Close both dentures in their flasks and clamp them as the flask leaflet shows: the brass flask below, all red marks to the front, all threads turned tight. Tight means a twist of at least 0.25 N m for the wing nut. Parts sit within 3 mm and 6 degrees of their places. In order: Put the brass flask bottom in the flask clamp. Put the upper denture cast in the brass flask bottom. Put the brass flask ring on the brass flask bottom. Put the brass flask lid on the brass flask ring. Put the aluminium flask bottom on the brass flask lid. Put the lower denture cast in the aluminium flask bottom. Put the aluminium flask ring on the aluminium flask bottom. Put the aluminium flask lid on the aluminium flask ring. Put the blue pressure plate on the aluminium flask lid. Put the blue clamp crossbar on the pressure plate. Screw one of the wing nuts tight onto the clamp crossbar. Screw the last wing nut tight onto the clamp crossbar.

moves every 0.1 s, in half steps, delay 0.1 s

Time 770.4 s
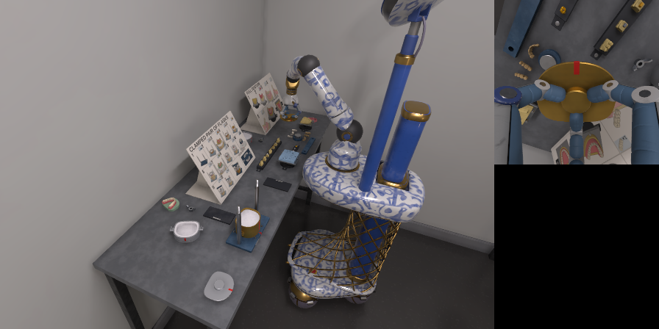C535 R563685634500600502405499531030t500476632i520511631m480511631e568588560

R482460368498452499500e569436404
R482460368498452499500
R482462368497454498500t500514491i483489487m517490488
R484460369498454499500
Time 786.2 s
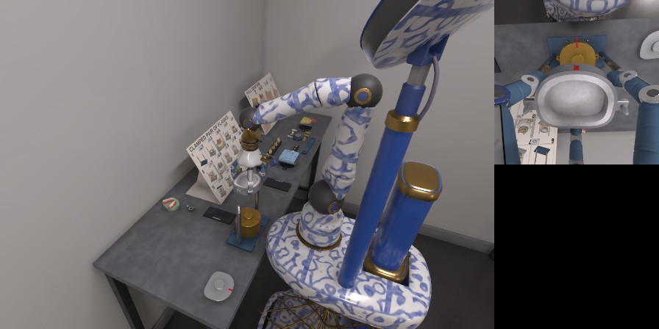C535 R504661451499600500417499444090t500447646i545525646m453526646e576569431

hold
R501498498
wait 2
Rm536482491
R500506500
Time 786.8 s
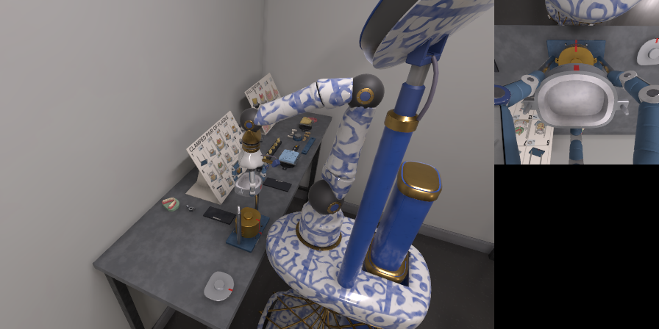C535 R504661450500600500418500442090t500447646i545525646m453526646e578569431

R500518500
R499540502
R500568500500498500500
R498586499
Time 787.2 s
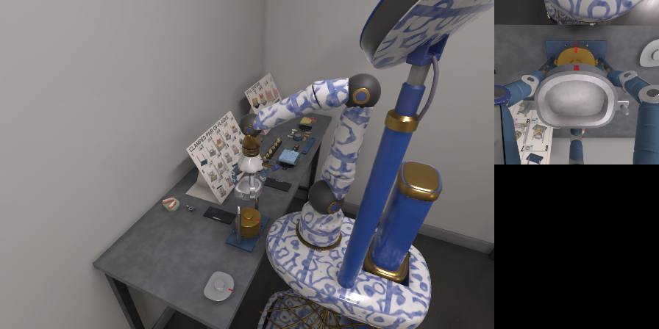C535 R504667450500600500418500442090t500447646i545526646m453526646e575569431

R498594499
R500588500
R500578500
R502560501
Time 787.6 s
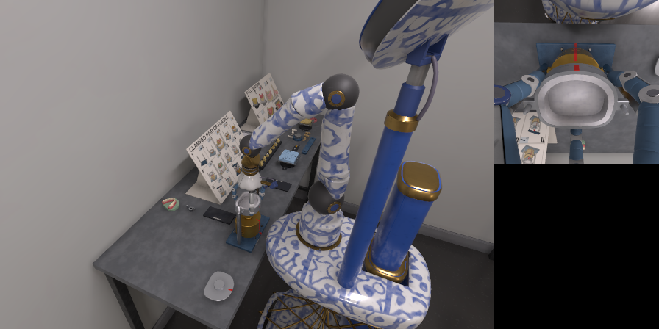C535 R504686449500600500419500442090t500447646i545526646m453526646e560568427

R502540501
R502520501
hold
hold
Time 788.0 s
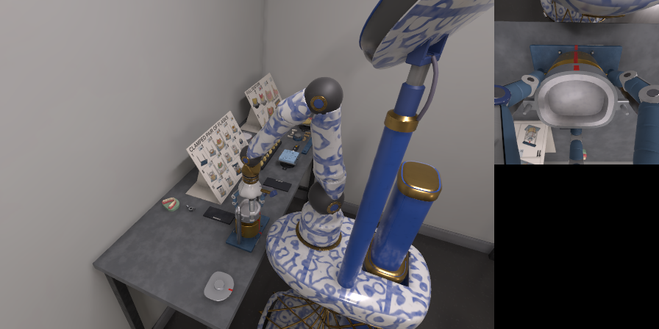C535 R504694450500600500419500442090t500447646i545526646m453526646e549569424

hold
R499500502
R499504502i464485490m536483491
R499508502
R500508500
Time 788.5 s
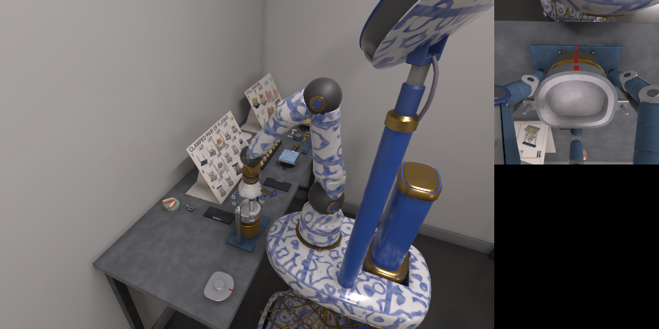C535 R504695450500600500419500442090t500447646i545526646m453526646e548569424

R500508500
R500508500
R500508500
R500508500
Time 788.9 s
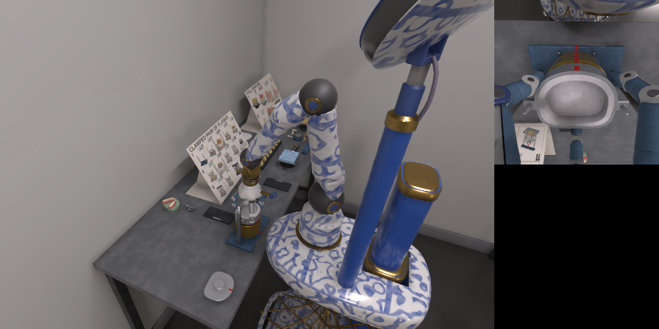C535 R504697450500600500419500442090t500447647i545526646m453527646e546569423

R500508500e482504490
R500510500e482504490
R500508500e486504495
R500508500e488504499
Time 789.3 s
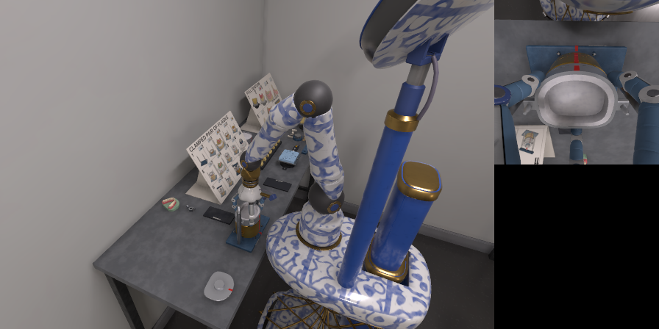C535 R504699450500600500419500442090t500447646i545526646m453527646e542570422

R500498500
hold
hold
hold
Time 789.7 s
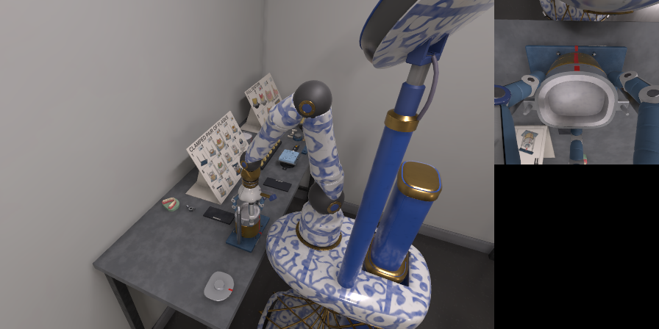C535 R504699450500600500419500442090t500447646i545526646m453527646e542570422

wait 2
R500500500503500499500t500515499i476489496m524488497
Rt500504500i494497500m506497500
Rt500499500i501500500m499500500
Rt500499500i501501500m499501500
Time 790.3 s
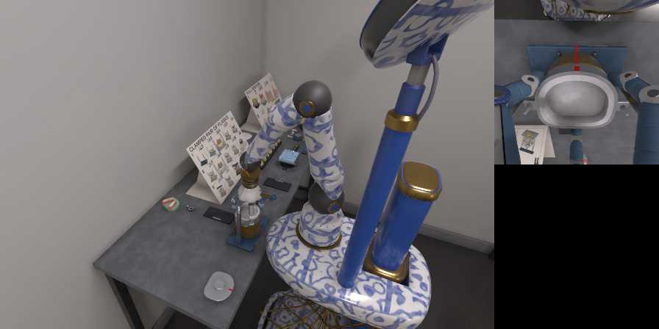C535 R504699450500600501419500442091t500447647i545526646m452527647e542570421

Rt500498500i501501500m499501500
R500496500t500498500i501501500m499501500
R500480500t500495500i505503500m496503500
R500456500
R499420497497500501500t500497500m498501500
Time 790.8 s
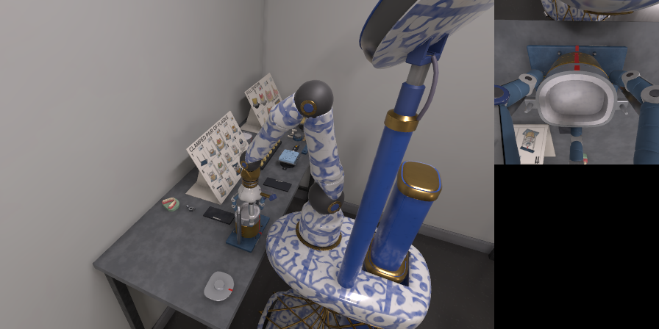C535 R504698450500600501419501442098t500443647i548528646m449529647e544570422

R498392499m501500500
R492376504500502500500
R480382511501506498500t500505500i497498500m503499500
R450406519501514498500t500506500i495497500m507496500
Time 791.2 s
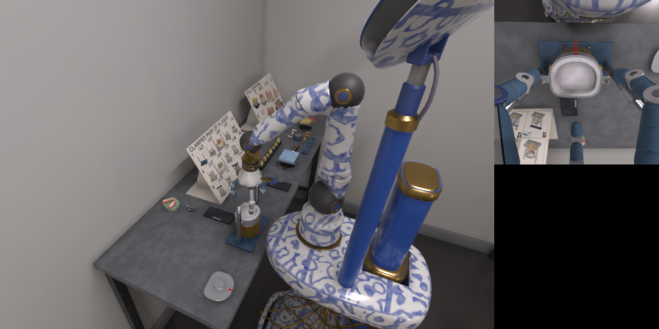C535 R503678450499600500419499442104t500440647i552530646m448530647e567568430

R423438530500522500500t500505500m504497500
R397472540500526500500i495497500m504497500
R385500547500530500500i495497500m504497500
R381526549500532500500t500501500m504498500
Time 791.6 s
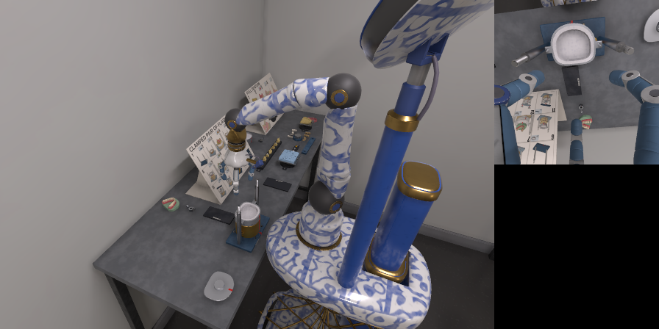C535 R489663456500600500411500454093t500446647i547527646m452527647e557568426

R385544550501530503500t500502500
R391558549501528503500t500503500
R395570546501528503500t500501500i497498500m503498500
R398576546501528503500t500506499i491495499m510495499e383578514
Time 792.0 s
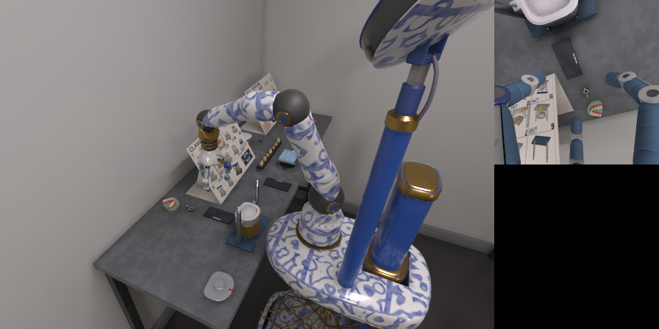C535 R466671466501600500403501474086t500447647i543525646m456525647e525577420

R399578547501528503500t500501500i499499500m502499500e392586522
R400576545499526504500t500501500i503501500m498501500e405592532
R400578545499526504500i505503501
R399578544501528503500
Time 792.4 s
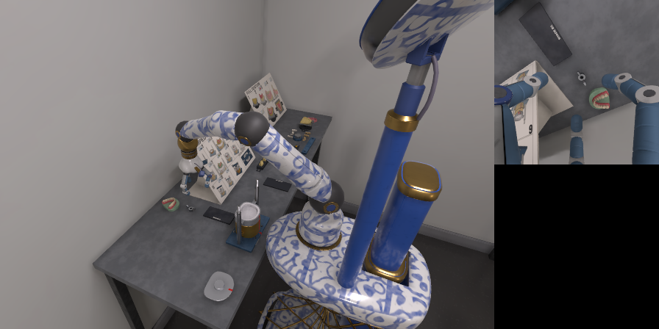C535 R445686475501600501400501493079t500450646i540523646m460523646e502595425

R402576544501528503500
R411570541501524506500
R424560535501520506500
R447542524499516504500
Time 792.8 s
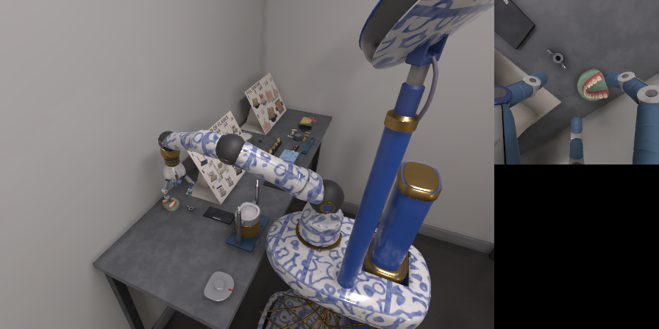C535 R425701484501600501401501512083t500450646i543525647m457525646e488618436

R467526516
R484512509501504503500
hold
hold
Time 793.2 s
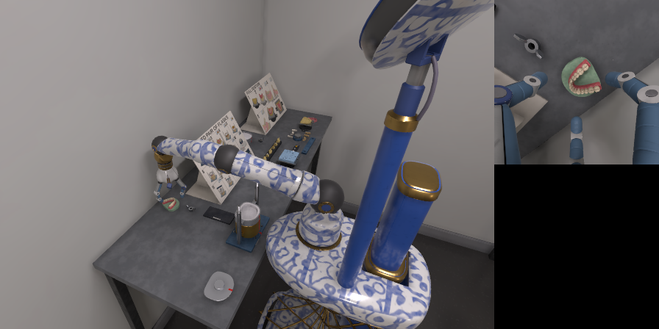C535 R417707488500600501402500519083t500450646i543525647m457525646e485631444

hold
R497518505499502502500
R493538507
R493554507497502501500
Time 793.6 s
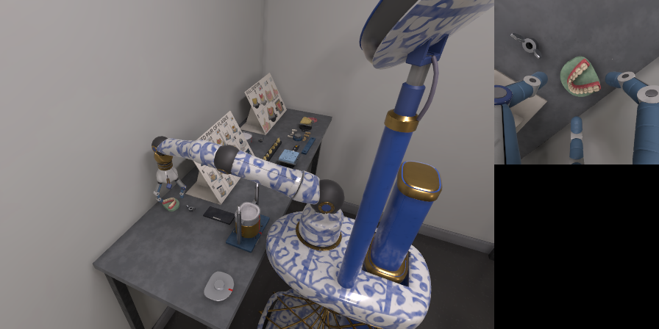C535 R417708488499600501402499520083t500450646i543525647m457525646e485632444

R496558502
R501552503
R499536502
R500518500
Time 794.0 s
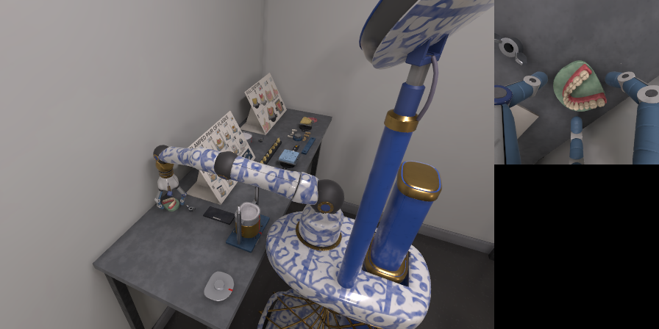C535 R416719489499600500402499521083t500450646i543525647m457525646e484640447

R500506500
Rm499501500
Rt500503500i498498499m503499500
Rt500509498i493496497m507496497
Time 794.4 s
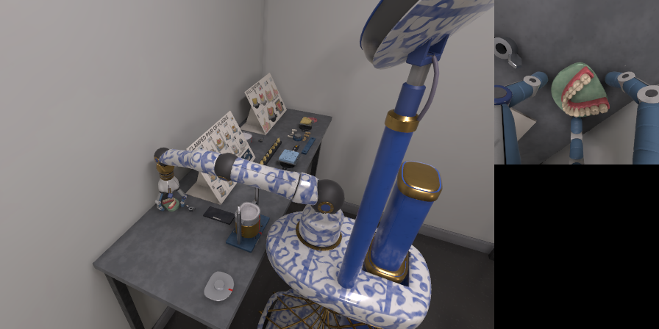C535 R416721489499600500402499521083t500450646i543525647m457525646e484642447

Rt500512493i490494492m511494492
Rt500512492i490494492m508495494
Rt500505495i499499500m505497494
Rt500505502i493496501m507496501
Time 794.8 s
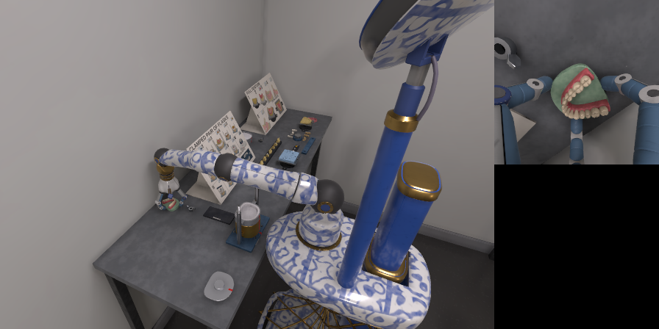C535 R416722489499600500402499521066t500459641i536521641m465520641e484642448

Rt500510502i486491499m513492499
Rt500515499i478487493m518490497
hold
hold
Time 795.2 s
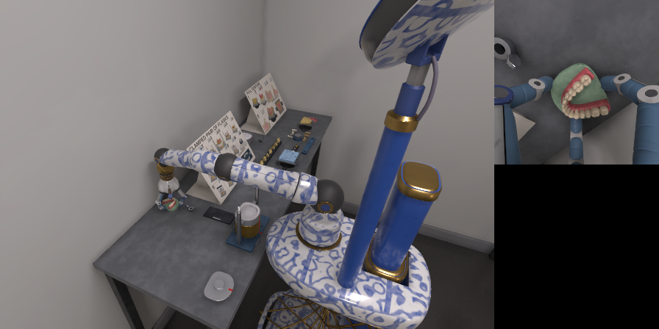C535 R416722489499600500402499521064t500460644i536520643m466519642e484642447

R500480500
R501456498
R508420491500504500500
R520392482500508500500e508412460
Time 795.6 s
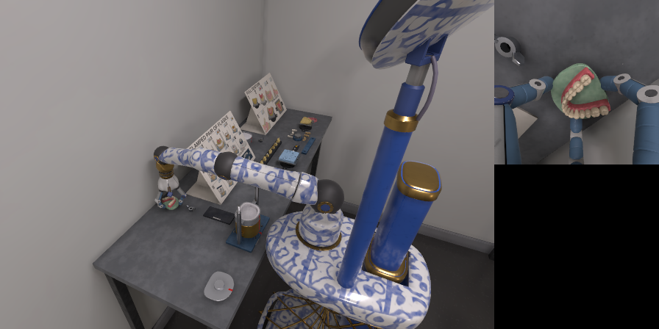C535 R416718489499600500402499521064t500460644i536520643m466519642e484639447

R536382466500516500500e514392437
R550390452501524498500
R566408436501530498500
R577424427499534497500
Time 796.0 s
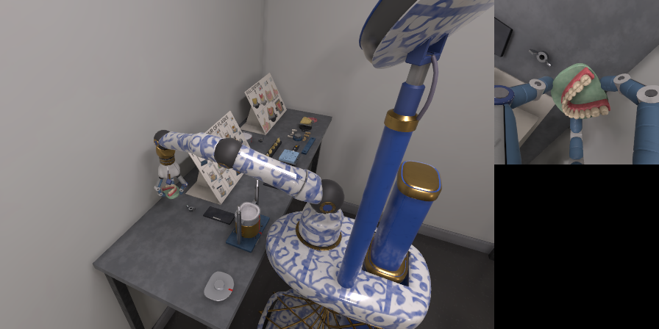C535 R422696483498600500405498531064t500460644i536520643m466519642e488618435

R586432421499538497500t500515495m518492494
R587436419499540497500
R589438418499542497500e579420421
R587440419499540497500e585428430
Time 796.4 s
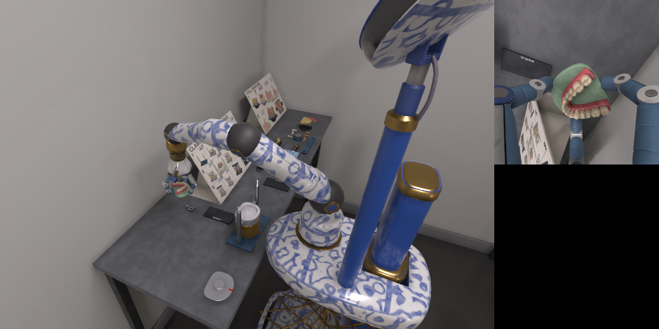C535 R439681467498600501416498555064t500460643i536521643m466519642e501596417

R592440420499542497500e598432439
R595440427499542497500e607436455
R604446441499544497500e617440472
R610456457499546497500e624442493
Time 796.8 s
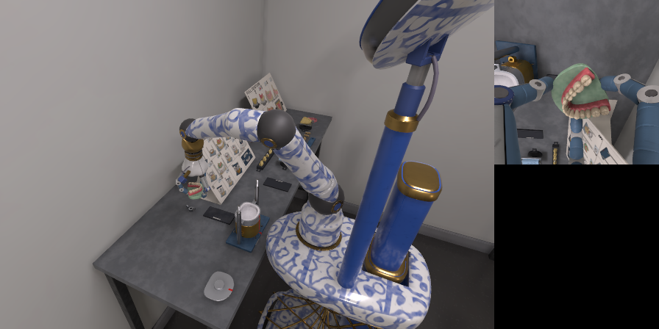C535 R458669451498600501436498577064t500460643i536521643m466519642e521581405

R604472480499542497500e613454515
R590486497499534497500i480488494m518492495e599464537
R580494507499530497500e577478519
R590508514499532497500e546498459
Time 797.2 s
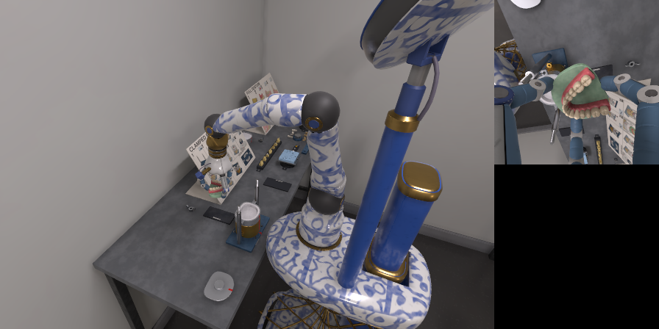C535 R479663445499600501460498592064t500460643i536521643m466519642e546571408

R606524520501538498500
R596552520501534498500
R574582520501526498500
R544598514501516498500e488492542
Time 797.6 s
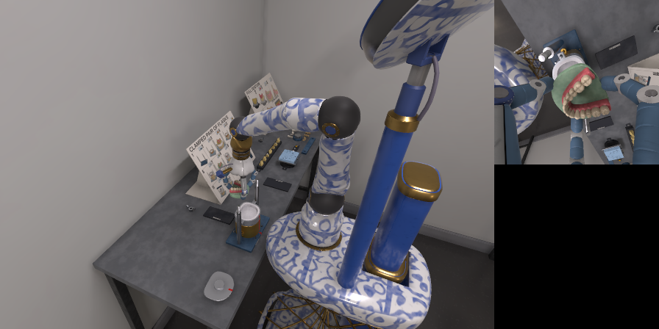C535 R498669448499600501483499599064t500461643i536521643m466520642e553571398

R520594506
R506574502
R499550502
R497528501
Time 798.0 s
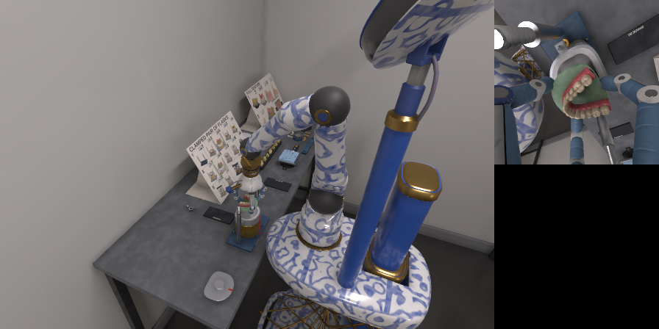C535 R504688450500600501490499600064t500461643i536521643m467520642e549569411

R498512499
Rt500514496i480488493m518492494
hold
hold
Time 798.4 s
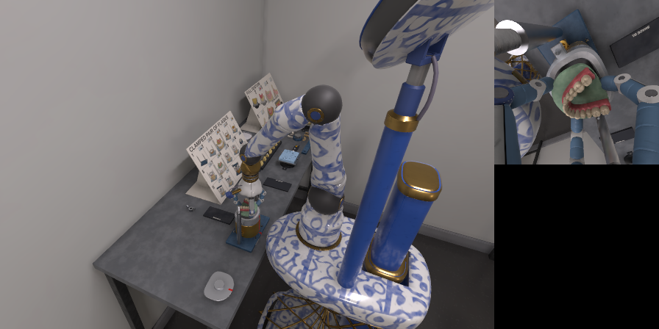C535 R504692450500600501490499599064t500461643i536521643m467520642e546570412

R500502500
R500506500
R501510503500502500500
R499510502
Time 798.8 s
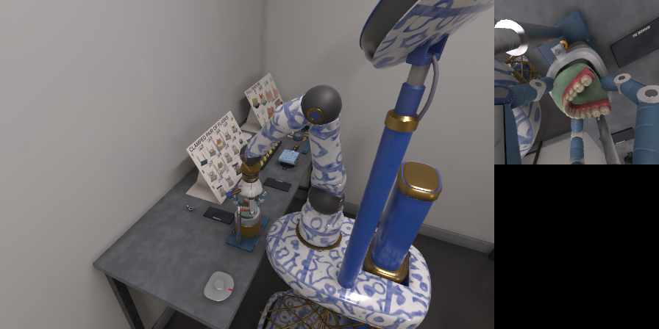C535 R504692450500600501490499599064t500461643i536521643m467520642e545570412

R500510500
R500510500
R500512500
R500498500
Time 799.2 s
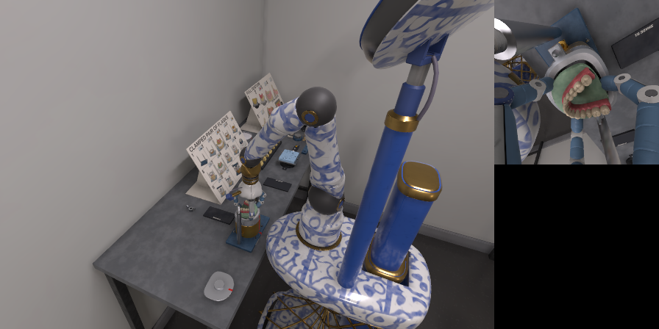C535 R504695450500600501491499600064t500461643i536521643m467520642e542571412

hold
Rm517489494
hold
hold
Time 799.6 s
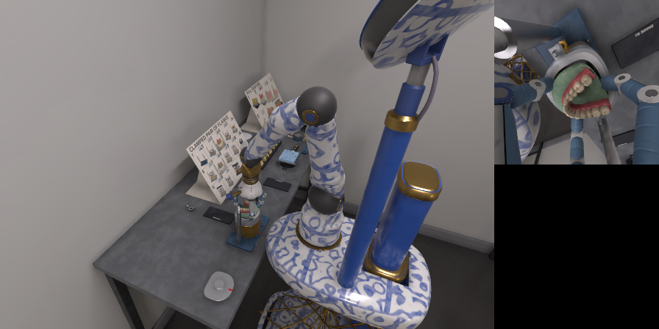C535 R504694450500600501491499600064t500461643i536521643m467520642e543571412

hold
R499500502t500512497i484491495m515492495
Rt500505499i494496499m506497499
Rt500500501i500500501m500500501
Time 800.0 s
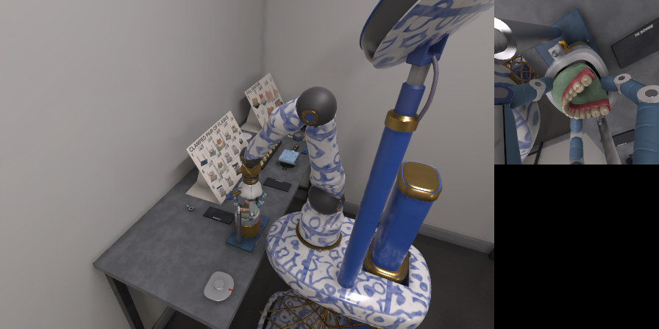C535 R504694450500600501491499600064t500460643i536521643m466519642e543571412

R500498500t500499502i501501502m499501502
R500496500t500498503i501501503m499501503
Rt500497502i501500502m499501503
R500496500t500494502i503501502m496502503
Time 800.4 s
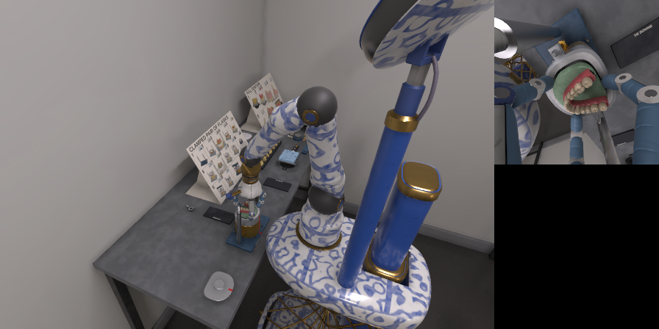C535 R504694450500600501491499600069t500459645i538523646m464521645e543570412

Rt500492501m495503501
Rt500495501
Ri501501500
hold
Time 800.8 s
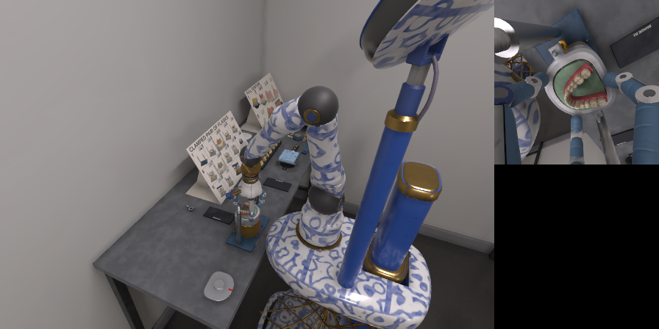C535 R504694450500600501491499600079t500451647i541524647m459524646e544570412

hold
Rm499500500
R501496498
R501478498
R500458500t500498500i503501500m497502500e547490506
R502442501t500492500i508504500m493505500e539496469
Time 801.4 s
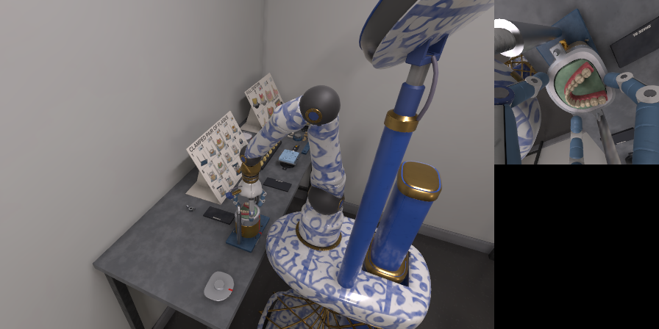C535 R504692450500600501491499600080t500451647i541524647m459524646e546570413

R502432501t500487500i511507500m489507500e523508428
R499424497e515514415
R499416497m494503500e515518423
R500408500e515518433
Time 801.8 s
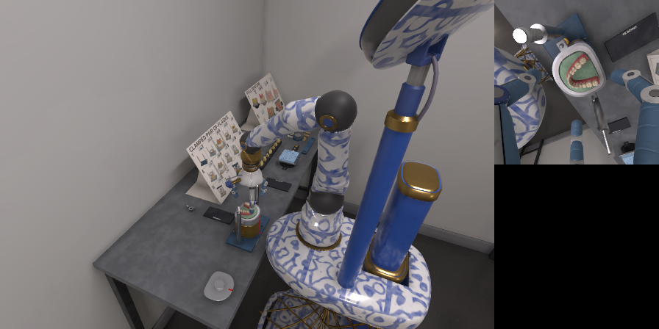C535 R504679450500600501491499600102t500440647i551530647m449530647e553570402

R500418500e511514452
R500442500
R501468503
R499488502i501500500
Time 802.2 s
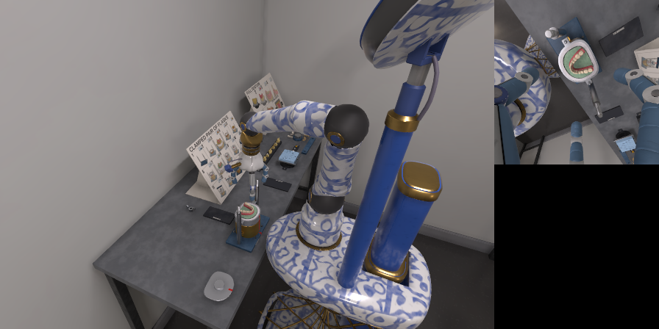C535 R504663450499600501491499600106t500438647i552531647m447531647e555573391

hold
R500500500
hold
B500498500
B500494500
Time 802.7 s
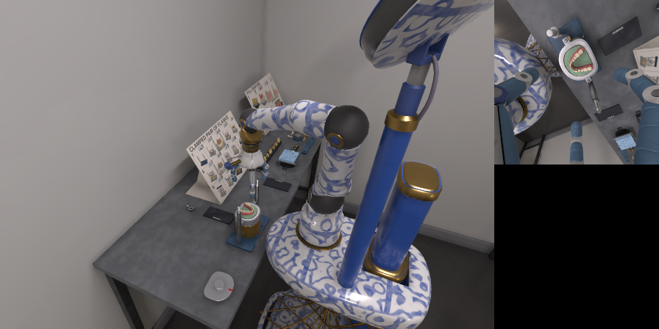C535 R504661450500600501491499600107t500438647i553531647m447531647e555573391

B500487500
B500480500
B500473500
B500467500
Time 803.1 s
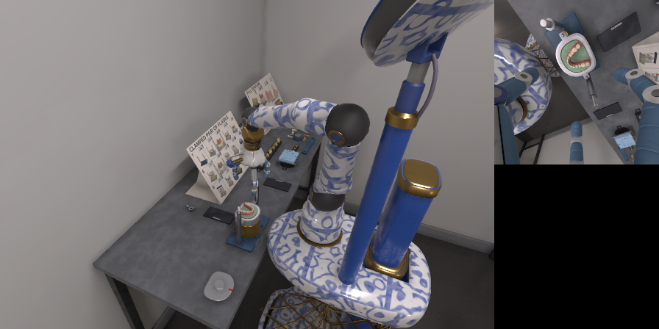C535 R506661454500600501491499600107t500438647i553531647m447531647e557573395

B500461500
B500456500
B500452500
B500447500
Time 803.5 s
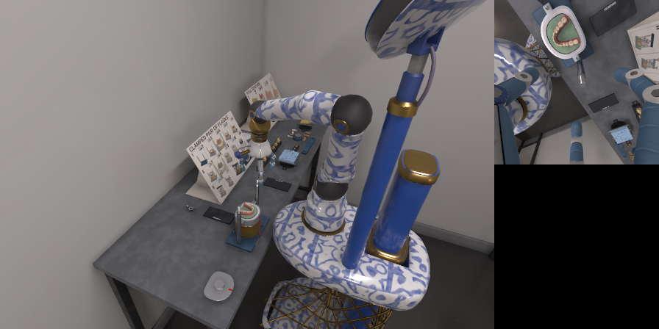C535 R513661468500600501491499600107t500438647i553531647m447531647e564573409

B500444500
B500440500
B500439500
B500438500
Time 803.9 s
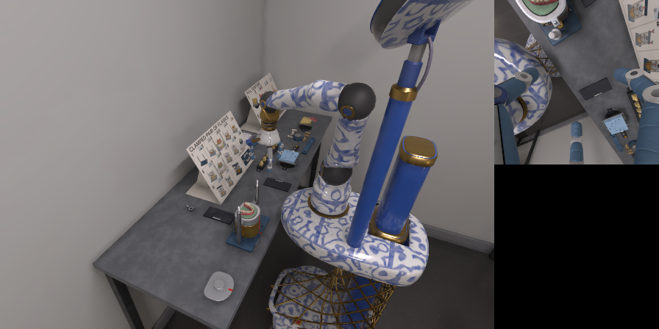C535 R523661489500600501491499600107t500438647i553531647m447531647e574573430

B500437500
B500437500
B500438500
B501440500
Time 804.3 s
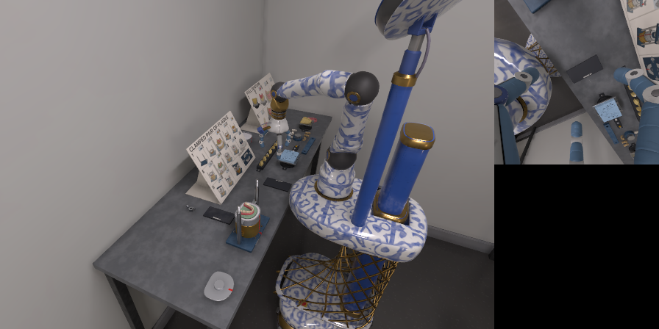C535 R534661513500600501491499600107t500438647i553531647m447531647e585573454

B501442500
B500444500
B499449500
B500453500
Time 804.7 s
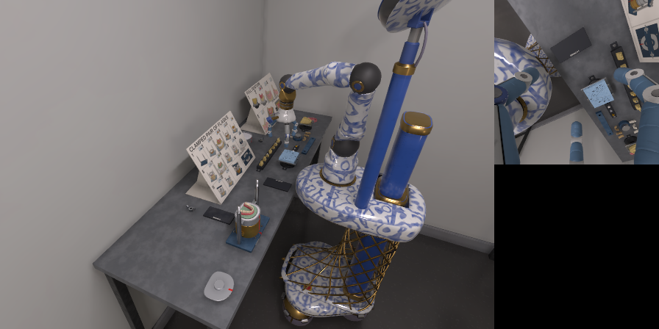C535 R544661535500600501491499600107t500438647i553531647m447531647e595573476

B500458500
B500464500
B500470500
B500476500
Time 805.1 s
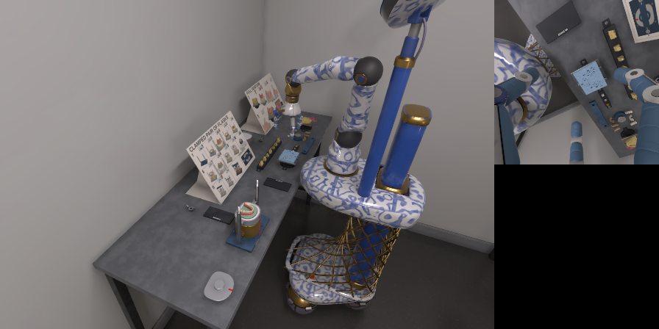C535 R551661551500600501491499600107t500438647i553531647m447531647e602573492

B500482500
B500489500
hold
hold
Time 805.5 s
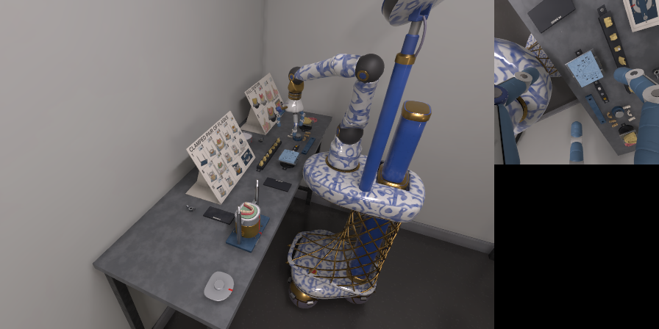C535 R555661558500600501491499600107t500438647i553531647m447531647e606573499

hold
hold
R499500502500498500500
R490506510500490500500
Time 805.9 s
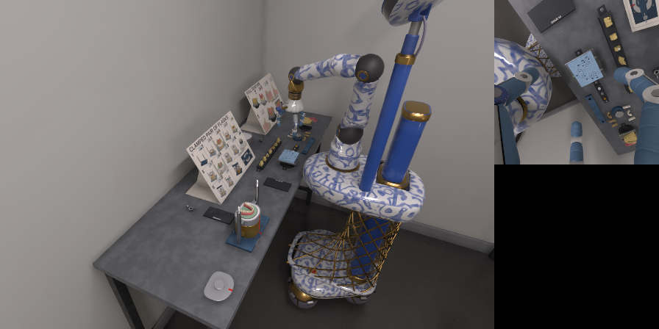C535 R555661558500600501491499600107t500438647i553531647m447531647e606573499

R479512527500480500500
R461524553498460499500
R447534573498442499500e505468686
R440536580500436500500e526486737
